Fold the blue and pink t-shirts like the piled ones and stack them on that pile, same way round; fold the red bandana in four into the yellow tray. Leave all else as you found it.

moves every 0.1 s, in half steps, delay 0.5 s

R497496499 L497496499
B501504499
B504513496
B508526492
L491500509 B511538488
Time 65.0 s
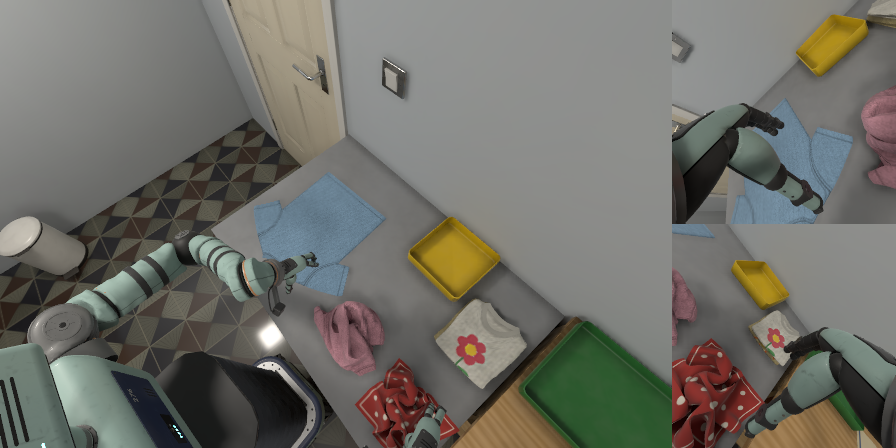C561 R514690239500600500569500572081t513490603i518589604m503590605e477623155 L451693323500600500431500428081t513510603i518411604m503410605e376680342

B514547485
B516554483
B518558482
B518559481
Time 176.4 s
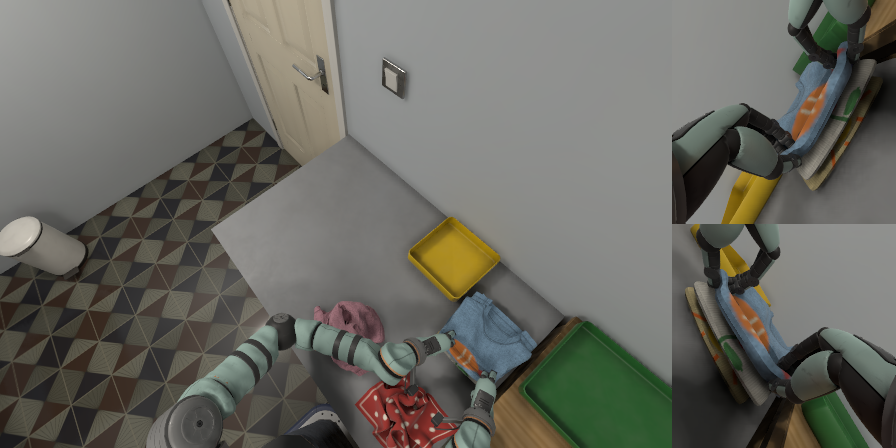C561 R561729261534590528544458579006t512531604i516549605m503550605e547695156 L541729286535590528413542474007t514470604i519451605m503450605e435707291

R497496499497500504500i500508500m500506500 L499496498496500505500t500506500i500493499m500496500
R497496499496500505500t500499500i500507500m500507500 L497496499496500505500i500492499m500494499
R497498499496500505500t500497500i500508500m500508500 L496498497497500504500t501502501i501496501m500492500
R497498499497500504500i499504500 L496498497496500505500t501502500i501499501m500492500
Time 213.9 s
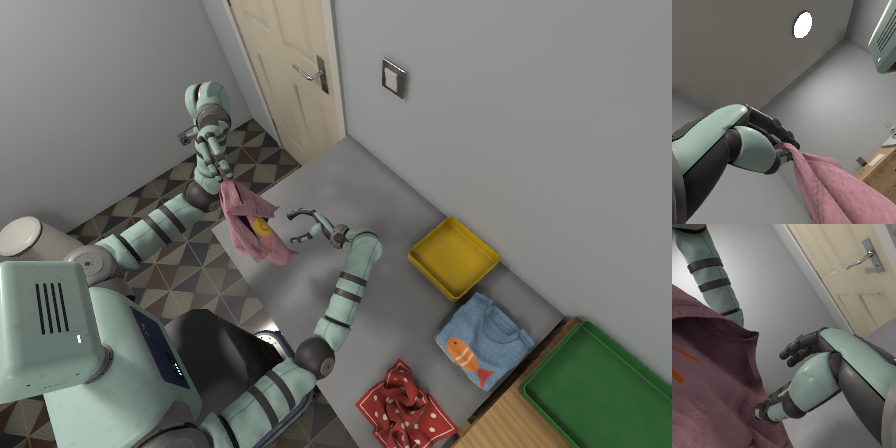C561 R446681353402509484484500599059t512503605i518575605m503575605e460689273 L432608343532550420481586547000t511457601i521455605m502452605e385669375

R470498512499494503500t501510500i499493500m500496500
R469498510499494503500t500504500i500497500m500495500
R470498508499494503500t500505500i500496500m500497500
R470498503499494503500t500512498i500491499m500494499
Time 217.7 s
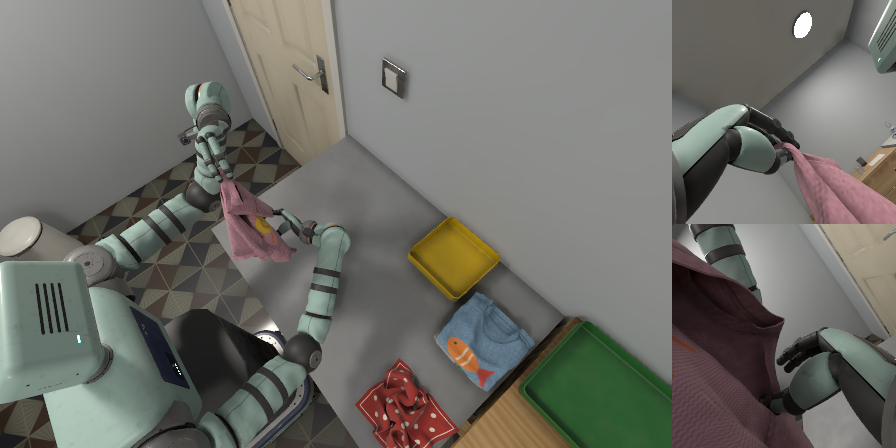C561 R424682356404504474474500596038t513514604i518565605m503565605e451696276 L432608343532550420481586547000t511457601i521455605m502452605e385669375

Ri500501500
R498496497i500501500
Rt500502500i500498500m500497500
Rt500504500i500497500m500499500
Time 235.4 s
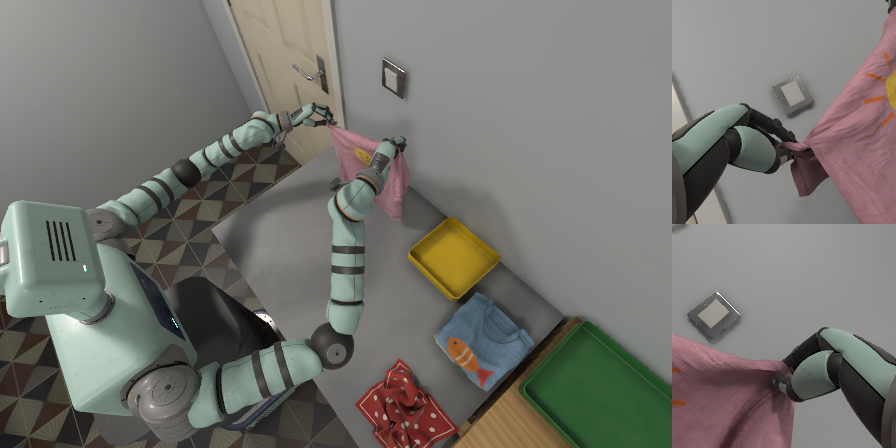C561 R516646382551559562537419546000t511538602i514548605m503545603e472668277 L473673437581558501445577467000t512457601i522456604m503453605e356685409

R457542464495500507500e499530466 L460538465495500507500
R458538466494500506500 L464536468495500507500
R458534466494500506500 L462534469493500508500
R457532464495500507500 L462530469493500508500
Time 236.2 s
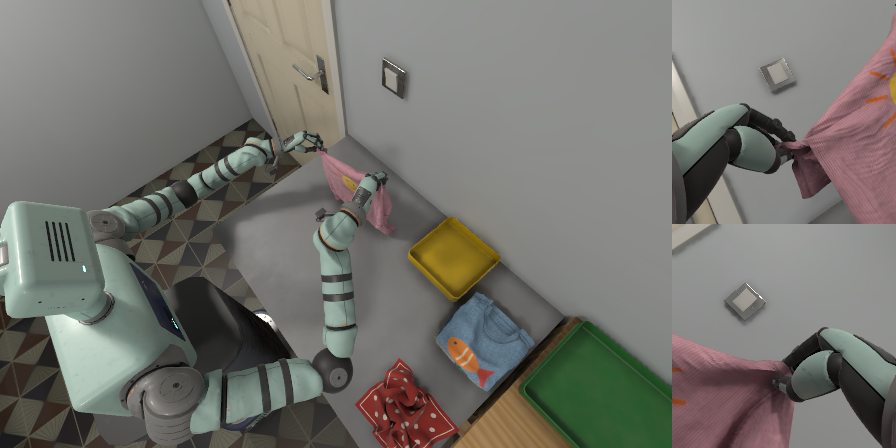C561 R503666372548564560540423549000t511538602i514548605m503545603e470684266 L461692427578563499441572463000t512457601i522456604m503453605e346703402

R456538465492500507500 L467534473497498511500
R457540467489502509500 L468536472498496513500
R457540467489502509500 L468536472498496513500
R457542464489502509500 L469538474498496513500
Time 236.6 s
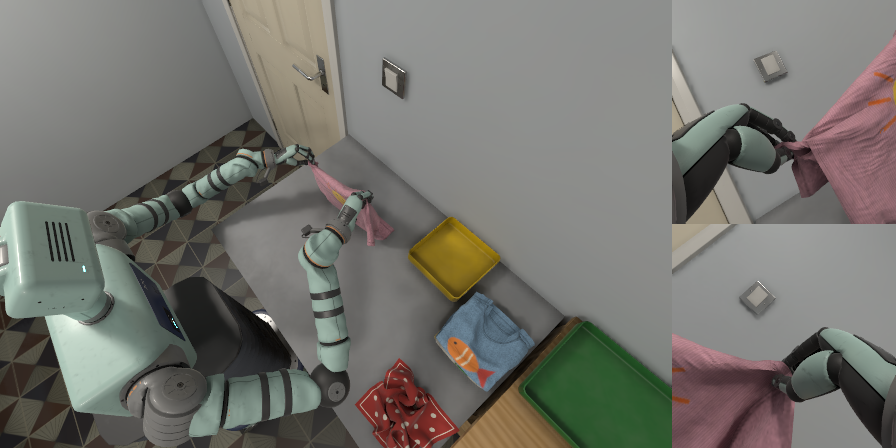C561 R492675363545568557544427552000t511538602i514548605m503545603e467694258 L451700420574567495437567460000t512457601i522456604m503453605e337711398

R457542464489502509500 L469538474498496513500
R458542466490502508500 L470536475498496513500
R459544468490504508500e480522481 L473536476499496514500
R459544468489504509500e481522483 L473534476499496514500
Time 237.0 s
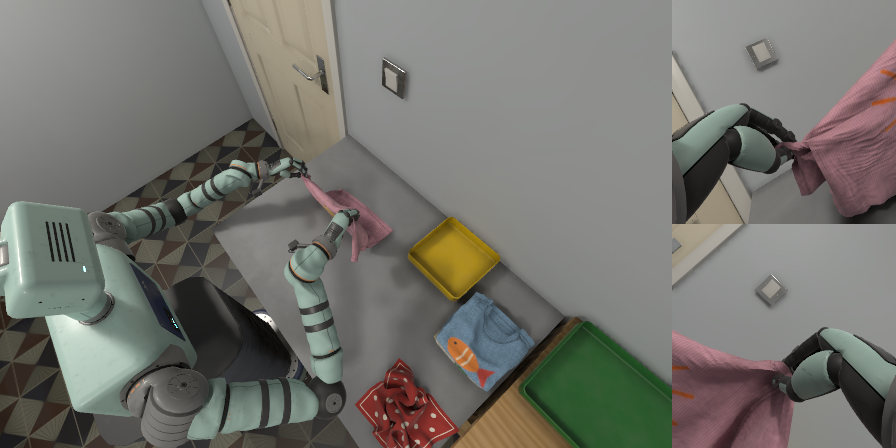C561 R483685356542574552549433556000t511538602i514548605m503545603e464699253 L444709414568573496433560457000t512457601i522456604m503453605e331717393

R459544468489502509500 L474532478500496512500
R460544469490502506500 L477530479500496512500
R463542470488502507500 L479526479498498513500
R464544472489502509500 L480524481501498513500
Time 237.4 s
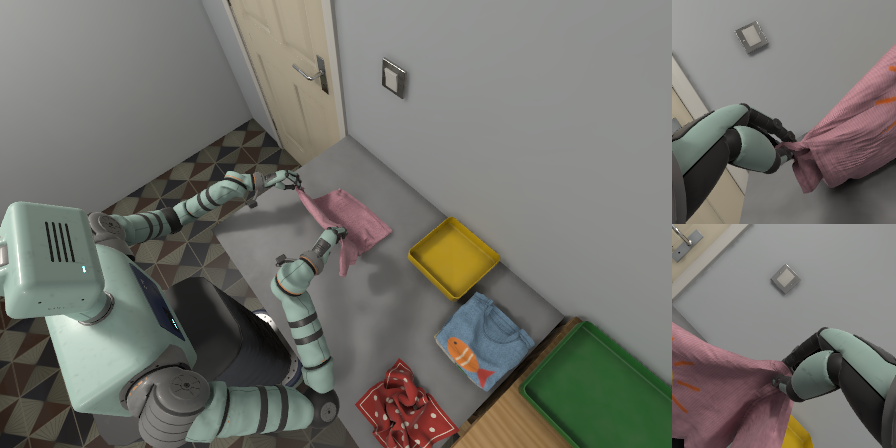C561 R473695348538580546554440560000t511538602i514548605m503545603e459705248 L438718409560580497429553454000t512457601i522456604m503453605e326721387

R465544474487502510500 L481524483501496513500
R465544474486502508500e478518489 L482520485501496513500
R465546474486502508500e478516489 L482518485502496512500
R468544475486504508500e475518489 L485518485502496512500
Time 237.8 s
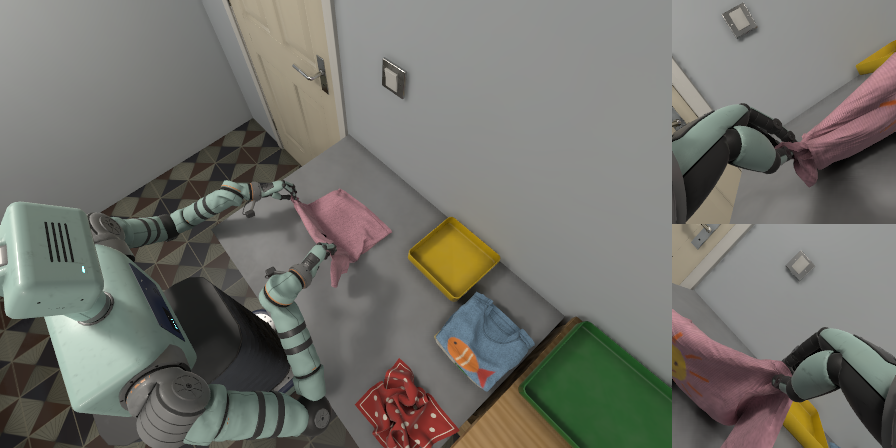C561 R466704342535585539557447563000t511538602i514548605m503545603e455710245 L433725405554584498426546452000t512457601i522456604m503453605e323723384

R469542476486504508500e475518491 L485516485502498512500
R471542477488502507500e476518490 L486512487501498511500
R471542477489500509500e479516487 L487510489500496512500
R472538479490500508500e481512486 L487508489500498512500
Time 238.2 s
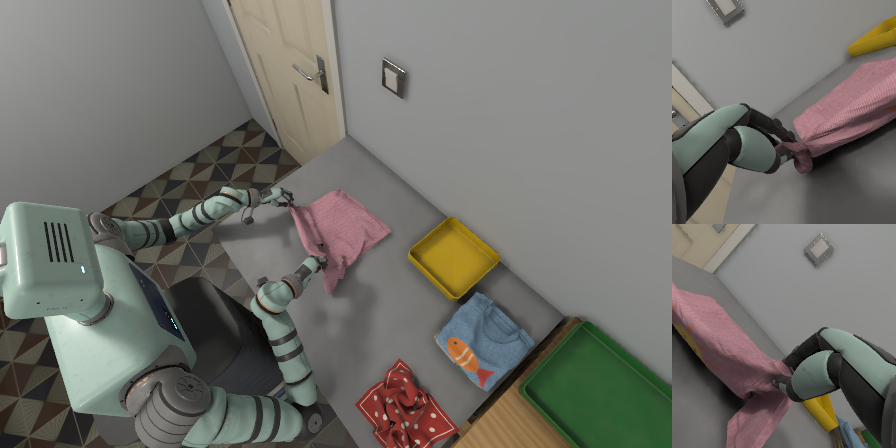C561 R458715336530590530561457567000t511538602i514548605m503545603e450715242 L429730402545589500423539450000t512457601i522456604m503453605e322725381

R475536480490500508500e481508483 L489506488497500511500
R478536480493500508500e483506482 L488506491496498509500
R478534480493500508500e486506483 L488506491496498509500
R480530484493500508500e488506486 L491504491496500509500
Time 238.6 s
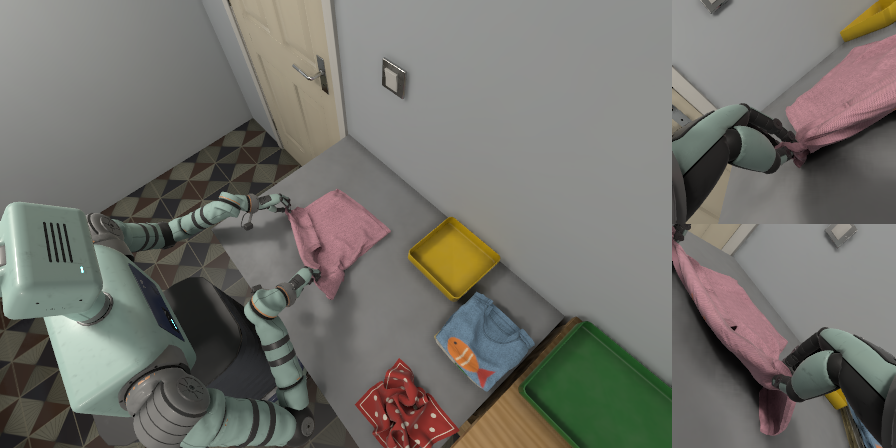C561 R450726331524595520565469569000t511538602i514548605m503545603e443720239 L425735399536593502421532448000t512457601i522456604m503453605e321727378

R488518491e493502492 L494500494498500505500
R495504496e499500498
hold
hold
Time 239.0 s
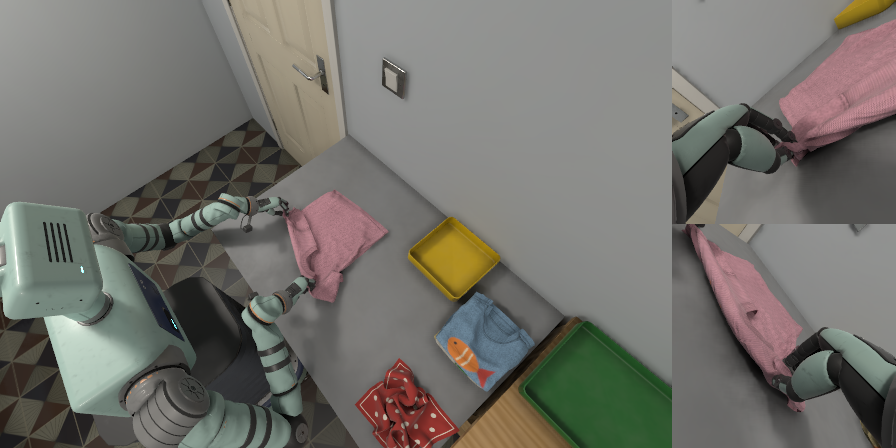C561 R445735326518597514567477571000t511538602i514548605m503545603e439722235 L422737397529596500419525447000t512457601i522456604m503453605e321727377

hold
hold
R498496501 L498496501
L499498503
L498498501
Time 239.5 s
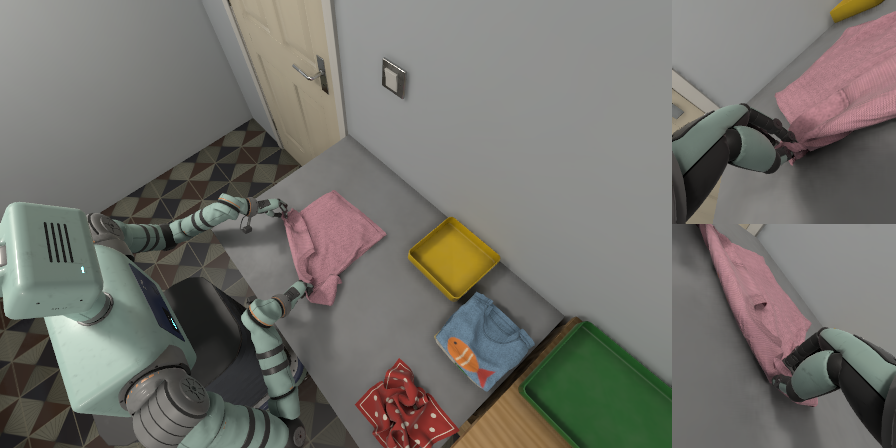C561 R444737325516598513567480571000t511538602i514548605m503545603e438722233 L422737396527596499419522447000t512457601i522456604m503453605e322727377

hold
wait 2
Lt503490495i495510495m501506497
Lt502503501i496503499m501502500
Lt501512503i497497500m501499500
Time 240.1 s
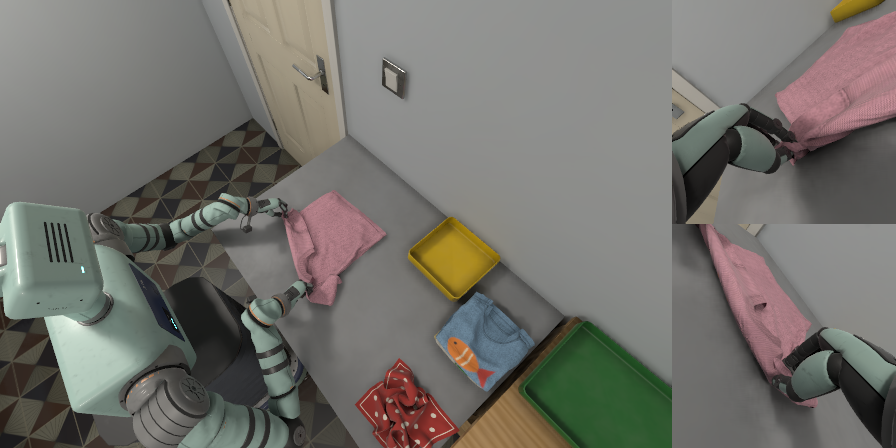C561 R444737325516598513567480571000t511538602i514548605m503545603e438722234 L422737397527596499419523447000t512457601i522456604m503453605e322727377

Lt502514504i498496501m501499500
Lt503515505i498496501
Lt503512502i497495500m500498500
Lt501505500i499497500m500497500
Lt500501499
hold
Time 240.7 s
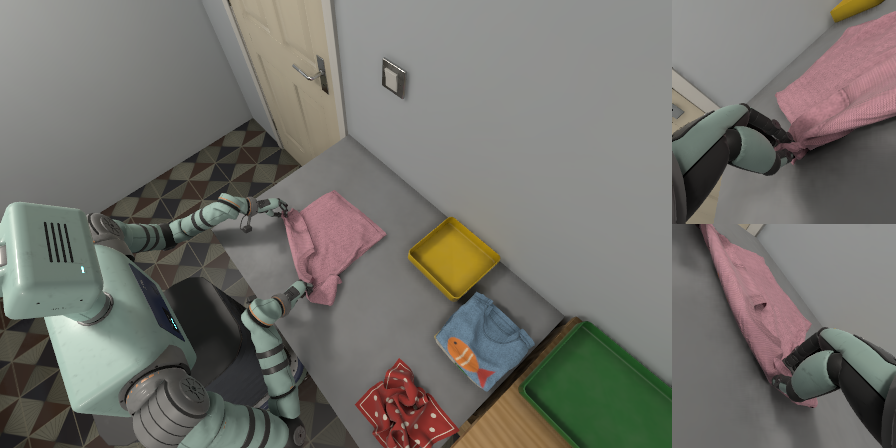C561 R444737325516598513567480571000t511538602i514548605m503545603e438722234 L422737397527596499419522447000t511465603i519453605m503452605e322727377

L499496498t499501500i500497500m500497500
hold
L499494498t499503500i500497500m500497500
Lt500504500i500497500m500496500
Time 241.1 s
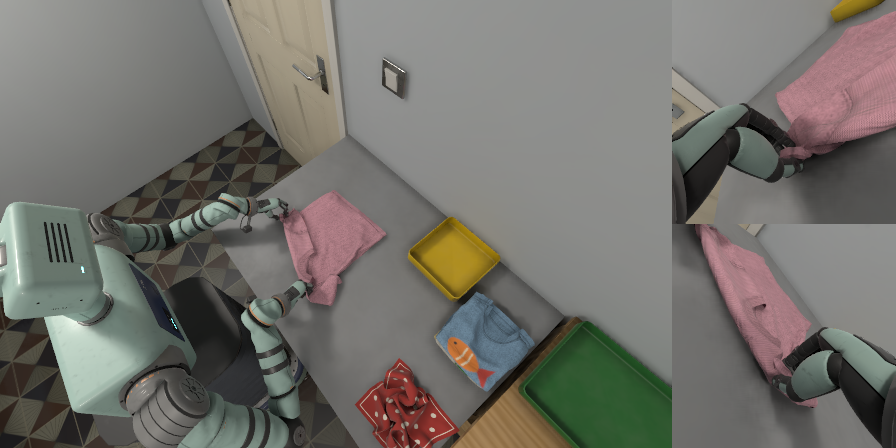C561 R444737325516598513567480571000t511538602i514548605m503545603e438722234 L422737397527596499419522447013t514474605i517449605m503450605e322727377

L500494500t500503500m500498500
L500494500t500504500i500496500m500496500
L497494499t500502500m500498500
L497492499t500505500i500495500m500494500
L499490498t500502500i500498500m500498500
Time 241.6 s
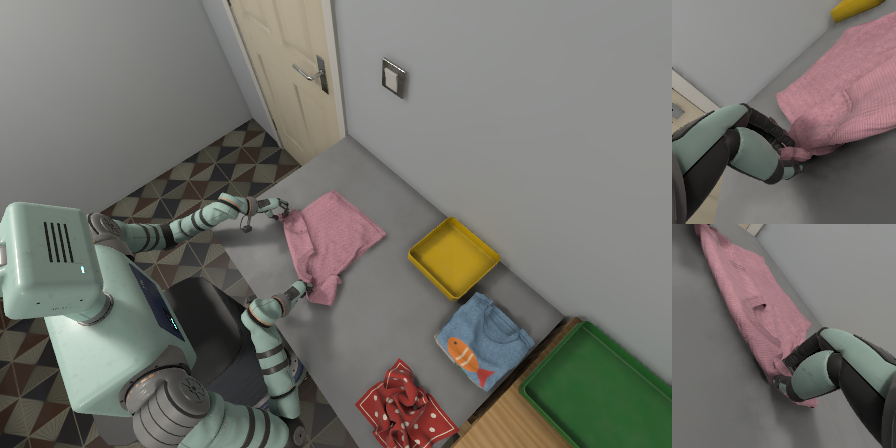C561 R444737325516598513567480571000t511538602i514548605m503545603e438722234 L422737397527596499419522447017t513475604i517446605m503446605e322727377

L501482497499504507500t500504500i500497500m500496500
L503472498500508512500m500498500
R500498500 L505462497501510513500t500503500i500498500m500498500
L506454494499510514500i500498500m500498500
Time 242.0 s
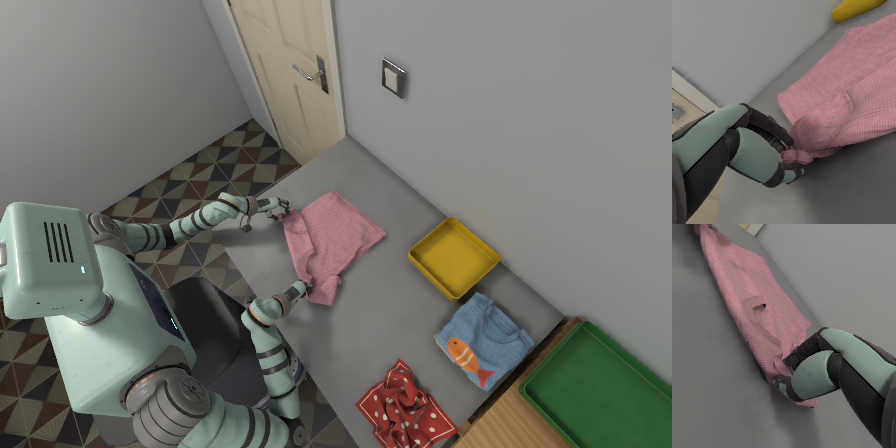C561 R444737325516598513567480571000t511538602i514548605m503545603e438722234 L422737397527596499419522447024t513479604i517442605m503442605e322727377

L507458492499510514500
L509470491499510514500
L510484490501510513500
L513492486500510512500
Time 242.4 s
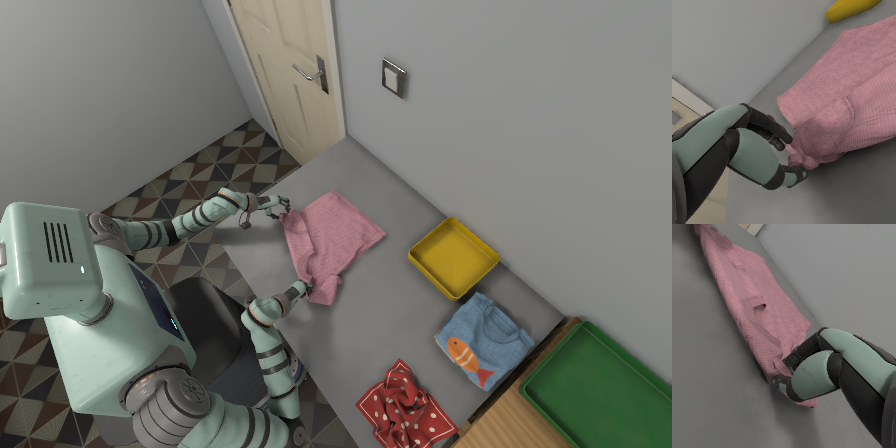C561 R444737325516598513567480571000t511538602i514548605m503545603e438722234 L422732396521598498415518450032t512483604i517439605m503438605e325725380

L518496483500508512500
L523496480500508512500
L526498477500510512500
L529498475500510512500
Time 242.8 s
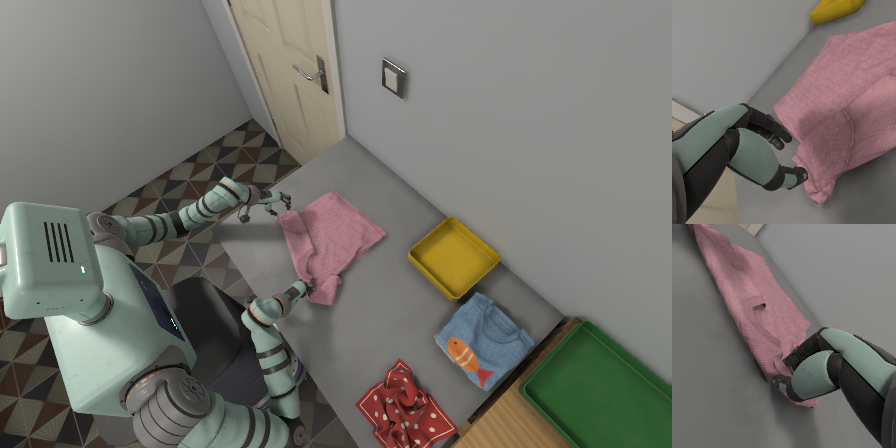C561 R444737325516598513567480571000t511538602i514548605m503545603e438722234 L424725395509600497410507457035t512484604i517437605m503437605e335721386

L534500470498508513500
L535500469501508513500
L538500465500508512500
L537500468499508510500
